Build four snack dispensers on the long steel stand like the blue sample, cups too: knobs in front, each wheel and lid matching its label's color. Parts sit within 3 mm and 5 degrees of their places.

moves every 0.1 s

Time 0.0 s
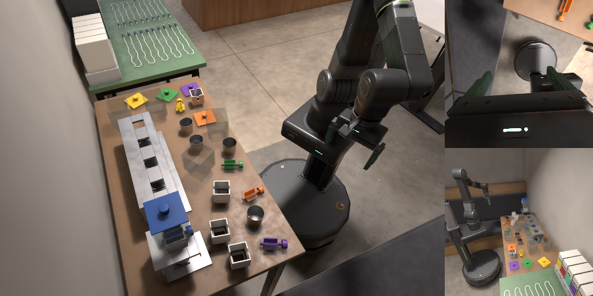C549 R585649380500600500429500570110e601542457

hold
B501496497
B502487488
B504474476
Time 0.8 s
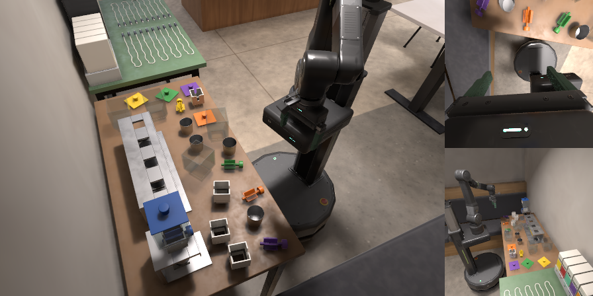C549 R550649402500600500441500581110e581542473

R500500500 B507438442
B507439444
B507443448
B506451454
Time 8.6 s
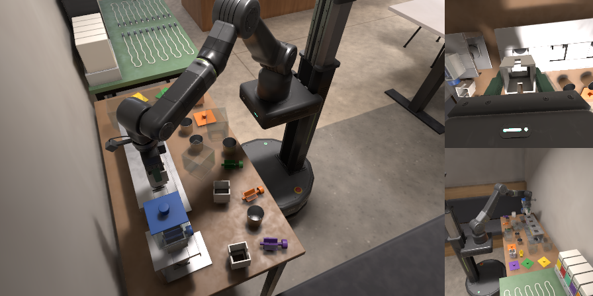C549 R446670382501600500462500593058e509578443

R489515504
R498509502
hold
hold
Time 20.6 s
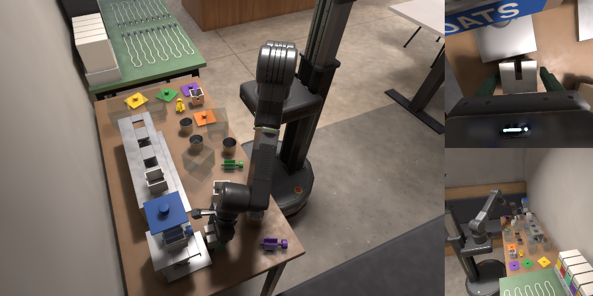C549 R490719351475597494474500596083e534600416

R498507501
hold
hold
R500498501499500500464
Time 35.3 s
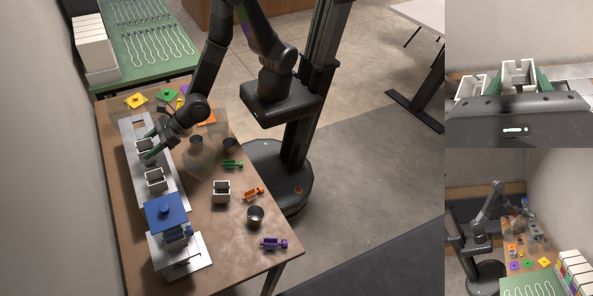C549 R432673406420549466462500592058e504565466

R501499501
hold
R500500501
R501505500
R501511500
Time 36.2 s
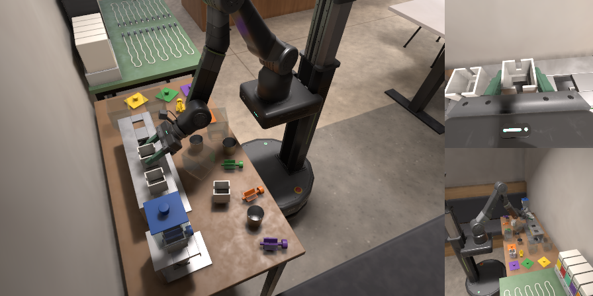C549 R432681406420550466461500592058e500570463

R500509501
R501505501
R501503501
hold
hold
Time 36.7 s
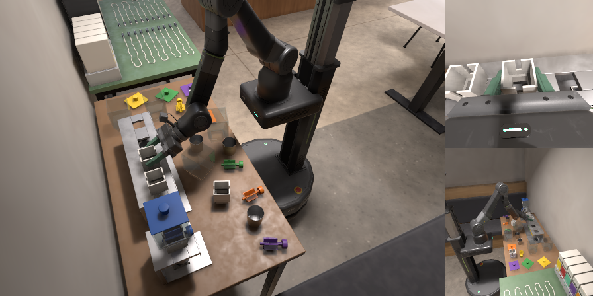C549 R432683406420549466462500592058e498572461

R501499501
hold
hold
hold
R500499501500500500519
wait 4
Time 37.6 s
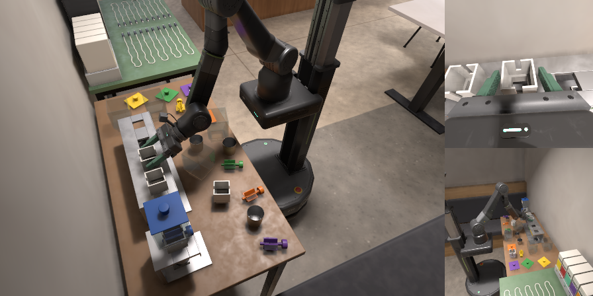C549 R432683406420549466462500592077e498572461

hold
R501496501
R501488501
R502477501
R503465501
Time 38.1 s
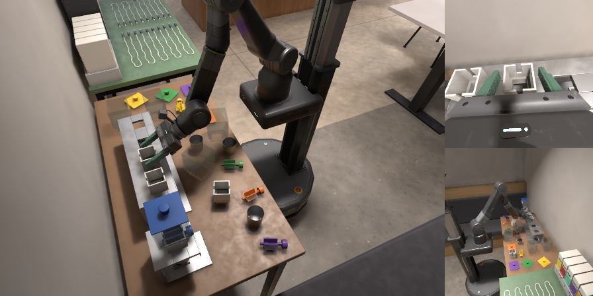C549 R432678406420549467462500592077e501568463

R508461500500501498500
R520471496502503494500
R532485493504505490506
R536498492505505487500
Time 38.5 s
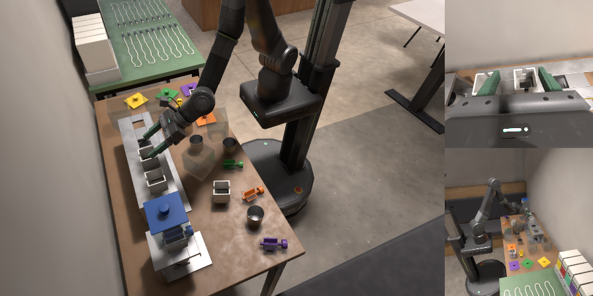C549 R440666404423557471465501594077e514559467

R536505493506505486500
R536509493505506485500
R537512493505507484500
R537515493505507483500
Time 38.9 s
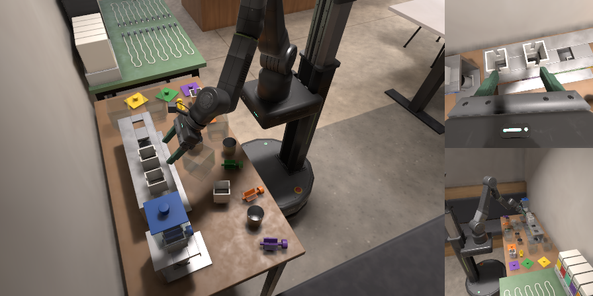C549 R453668401434572480472501596083e526558461

R539517493505507482500
R539519494505507481500
R539520494504507481500
R538520493503507482500
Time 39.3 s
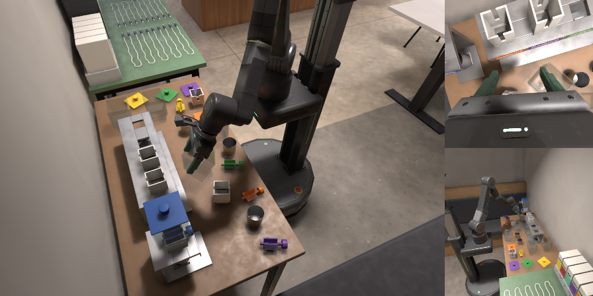C549 R470676397454589491481500598083e532560455

R537521493503507482500
R536523493503507481500
R535524493502507481500
R532527494501507482500
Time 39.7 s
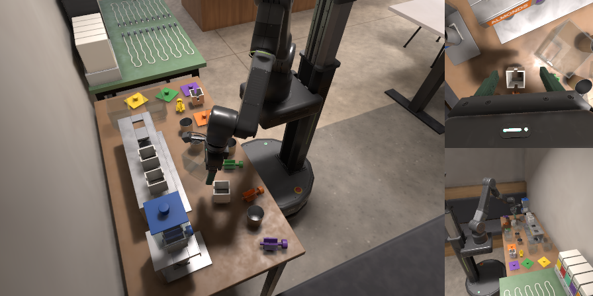C549 R488687393482598499493500600083e533564448

R529529495501506484500
R520527496501504489500
R511522498500502494500
R504513501
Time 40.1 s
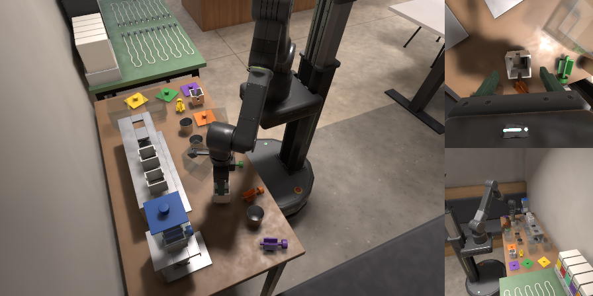C549 R497699390499600501499499600083e531570441

R501504502
hold
hold
R500505501
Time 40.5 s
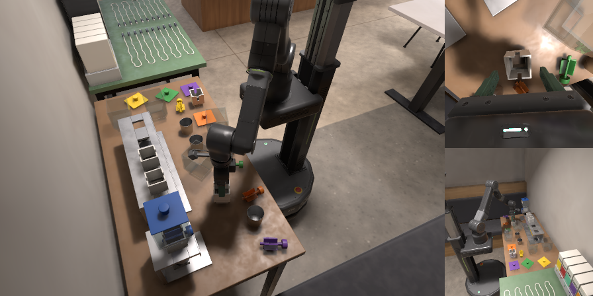C549 R497700391500600500499500600083e531571440

R499512501
R499519501
R500522501
R501520501
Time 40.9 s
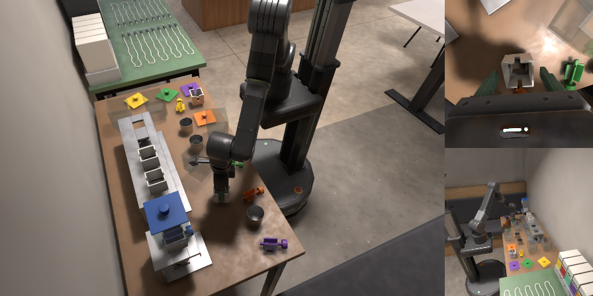C549 R497709391500600501499499600083e530575436

R501514501
R500507501
hold
hold
R501499501500500500464
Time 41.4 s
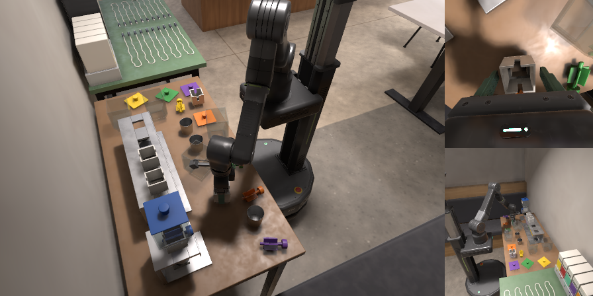C549 R497712391500600500499500600083e529578434

hold
hold
R500499501
hold
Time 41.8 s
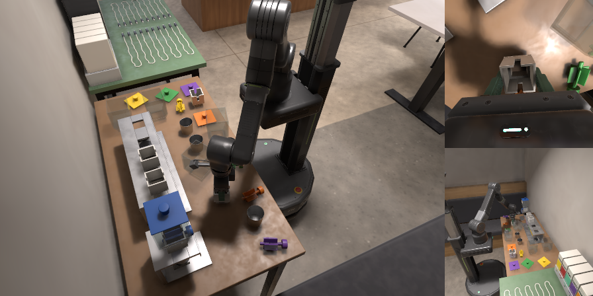C549 R497712391500600501499499600058e529578434

hold
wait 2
R501490502
R500479502
R498465503
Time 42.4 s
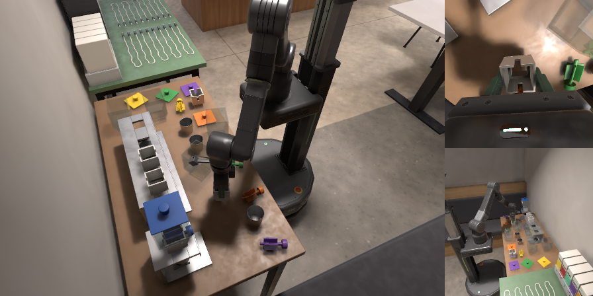C549 R497706391500600501499499600058e530575436

R495456504501499500500
R491450506501497500500
R486450509500495500500
R479452513500494500500
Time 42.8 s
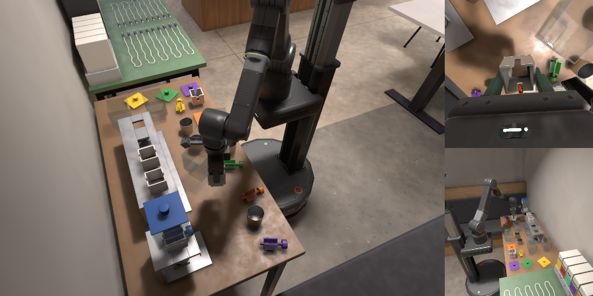C549 R492685394500600501493499600058e531565448

R474455516500494500500
R469459518500495500500
R466464520500495500500
R462469522500494500500
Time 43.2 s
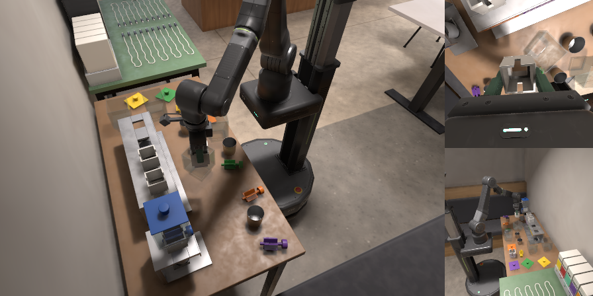C549 R478668402500600500485500599058e528558459

R460473523500494501500
R458477525500494501500
R456481526500494500500
R455486526500494500500
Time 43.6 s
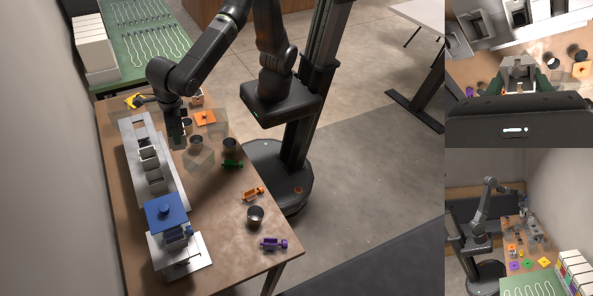C549 R459659412500600500476500597058e522557465

R455491527500494500500
R454496527500494501500
R454501527500495501500
R455508526501495500500
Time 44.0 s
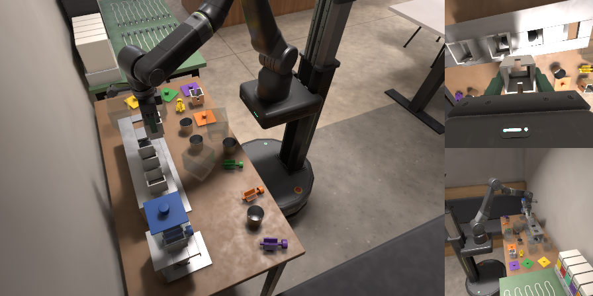C549 R439659423500600500468500595058e511560468

R458516525500495500500
R466524520500496501500
R476529515500497501500
R487526509
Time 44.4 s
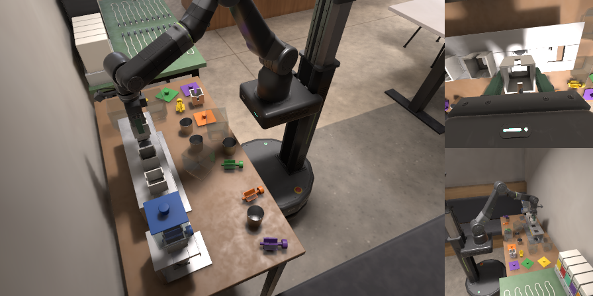C549 R426668431500600500462500593058e500567467

R495520504
R500510501
hold
hold
hold
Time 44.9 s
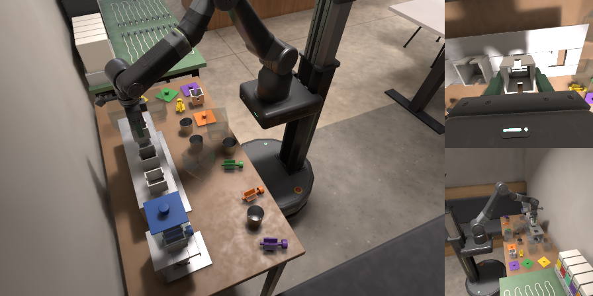C549 R424674431500600500462500593058e497569466

R502506501
R502513501
R502514500
R501512500
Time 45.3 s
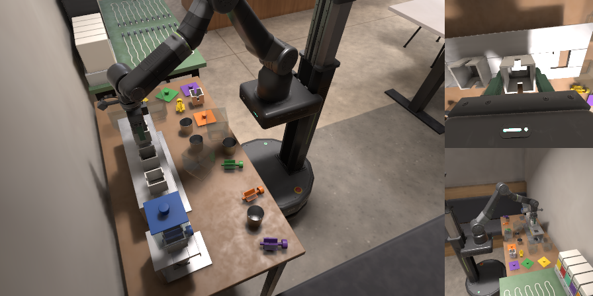C549 R425678431500600500462500593058e496571465

R501511501
R501511501
R501508501
R501506501
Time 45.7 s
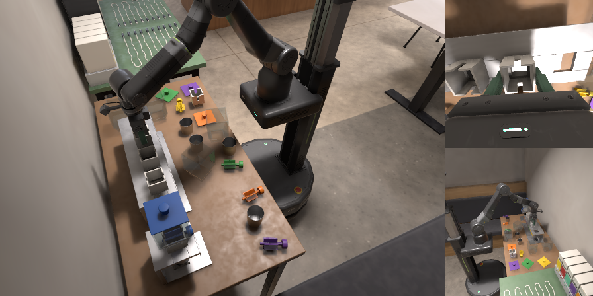C549 R425683431500600500462500593058e495573464

hold
hold
R501500501500500500518
hold
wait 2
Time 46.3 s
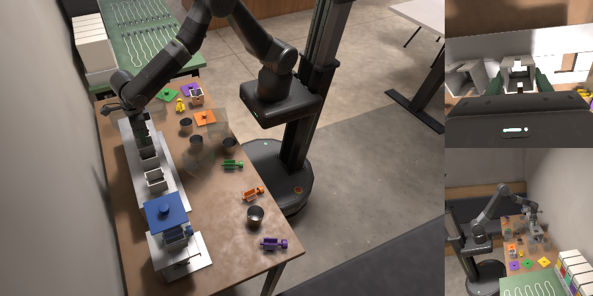C549 R425684431500600500462500593058e494573464

hold
hold
R500498501
R500490501
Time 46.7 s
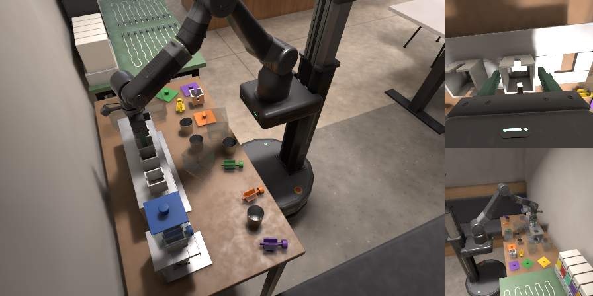C549 R425684431500600501462499593076e494573464

R501480502
R503472506
R505470512500499500507
R511479524500494500500
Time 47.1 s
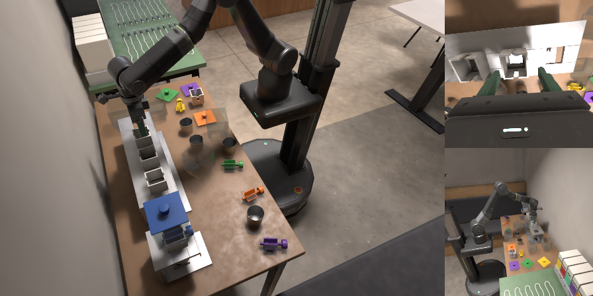C549 R426672435500600500461500592076e498568468

R516490536500489500500
R518498540500485500500
R518503539500483500500
R517506538501482500500
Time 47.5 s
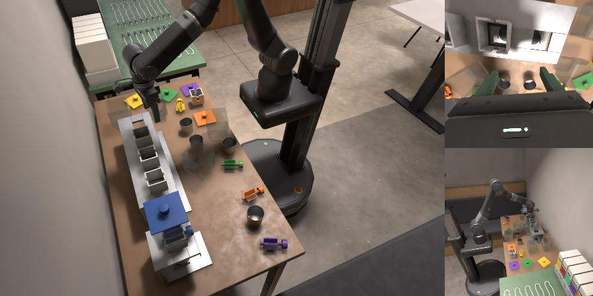C549 R434672452499600500440500580083e504560477

R517507538501482500500
R517508537500481500500
R517509537500481500500
R516510537500482500500
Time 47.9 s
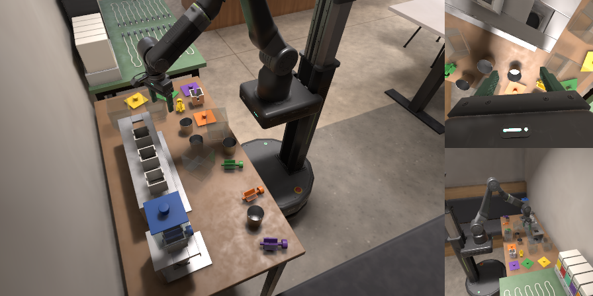C549 R441676468499600500420500560083e508556484

R516511536501482500500
R517510536501481500500
R517511536500481500500
R517512536500482500500
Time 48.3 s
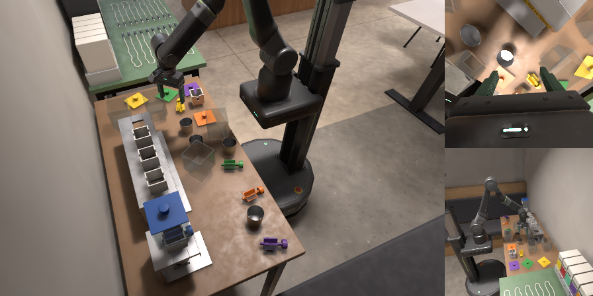C549 R448682483499600500407500536083e509554490

R516512536500482500500
R516512536501482500500
R516512535501481500500
R517513535500481500500
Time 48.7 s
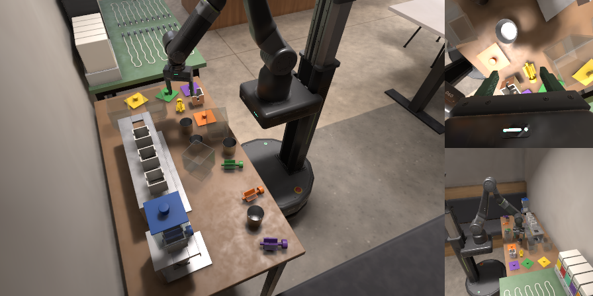C549 R454687497500600500401500512083e508553496

R517514535500482500500
R517514536501482500500
R516515536501482500500
R517516537500484500500
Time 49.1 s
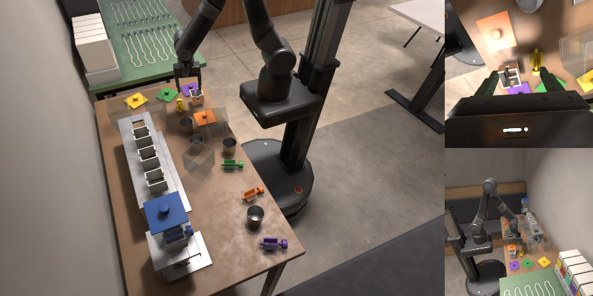C549 R461694514500600499402500481083e505554503

R517517536500487500500
R513515528501493500500
R509511518501497500500
R504505508
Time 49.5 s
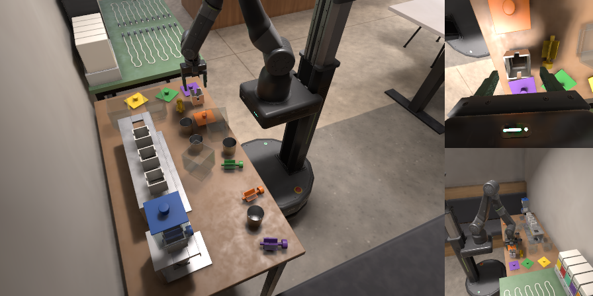C549 R466700525500600499404500472083e500556509

hold
hold
hold
hold
R501500499
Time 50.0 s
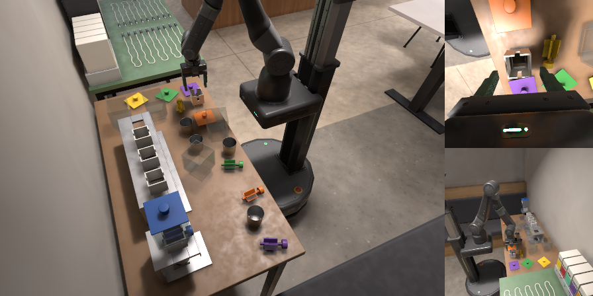C549 R466700525500600500404500472083e500557509

R501500498
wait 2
R501500500
hold
R501503500
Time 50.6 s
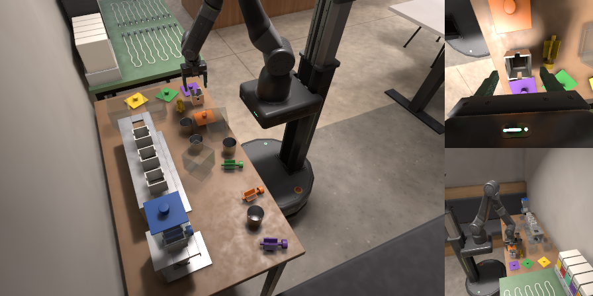C549 R466700525500600500404500472083e500557509

R502509499
R502515499
R501521499
R501522499
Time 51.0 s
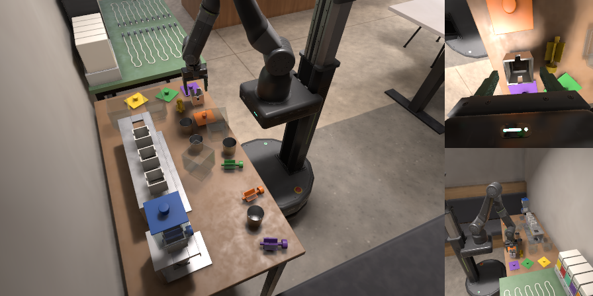C549 R467707525500600500404500472083e493561509

R501517499
R501510500
R501504500
hold
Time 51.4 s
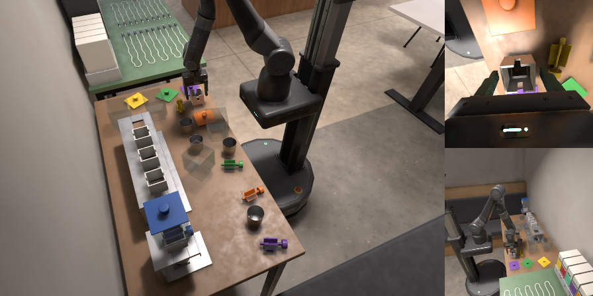C549 R467712524500600500404500472083e488565509

hold
R501499500500500501464
hold
R501499500500500500500
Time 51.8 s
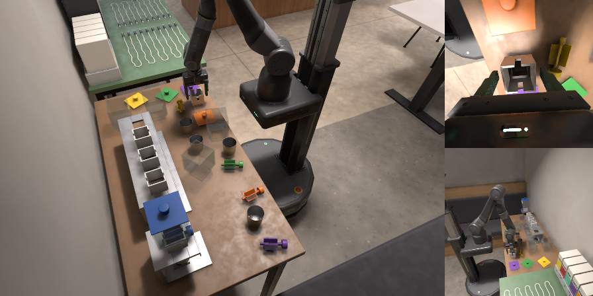C549 R467712524499600500404499472083e488565509

hold
hold
hold
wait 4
R501490500
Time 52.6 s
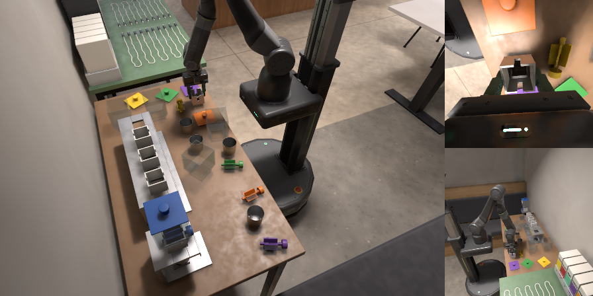C549 R467712525500600500404500472058e488565509

R500479499500501500500
R498466496500505500500
R495458491500509500500
R491459486500513500500
